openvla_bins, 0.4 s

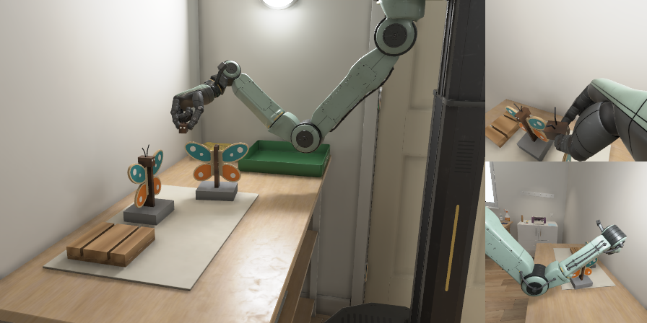R -183 -116 1446, -6 86 -50, -100 -3 7, 7, tips 20 37 148, 21 74 150, 8 53 76, -14 51 68. Base. Camera 521, 0 -96 -27

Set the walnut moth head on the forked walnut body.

192 139 133 128 149 127 0 128 128 128 128 128 128 128 128 128 128 128 128 128 128 128
